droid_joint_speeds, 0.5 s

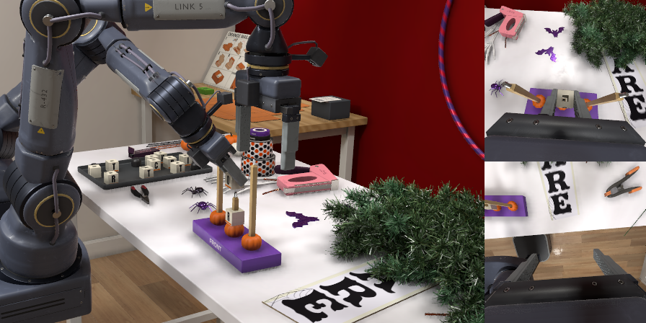R joints -3 1 -36 75 -16 93 -36, 321 -501 302, 0 0 -100, 0 -100 0, 110. L joints -36 58 37 82 -84 72 93, 461 -206 161, 64 -5 -77, -8 -100 0, 29. Torso joints 503. Base. Camera -254 -1316 571, 53 80 -27, 84 -54 3

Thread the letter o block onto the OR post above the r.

[0.00, 0.00, 0.00, 0.00, 0.00, 0.00, 0.00, 0.00, 0.00, 0.00, 0.00, 0.00, 0.00, 0.00, -0.01, 0.78, 0.000, 0.000, 0.000, 0.000]
